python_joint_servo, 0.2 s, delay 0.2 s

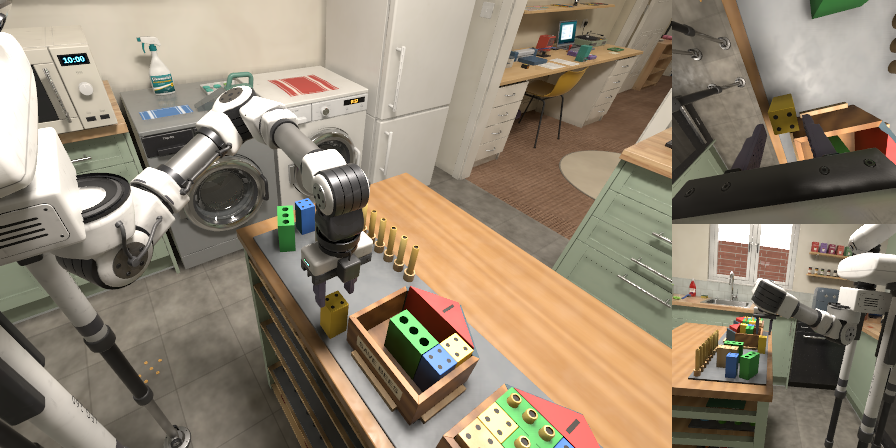R joints -32 108 77 124 68 90 -3, 552 -210 117, 0 0 -100, 100 -3 0, 51. Torso joints 608. Base. Camera 316 -536 606, 45 63 -63, 83 -55 4
arm.servo_j([-0.559, 1.884, 1.345, 2.170, 1.186, 1.576, -0.047])
arm.gripper.move(0.051)
torso.move(0.608)
base.move(0.000, 0.000, 0.000)

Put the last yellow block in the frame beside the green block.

arm.servo_j([-0.558, 1.876, 1.361, 2.176, 1.201, 1.566, -0.050])
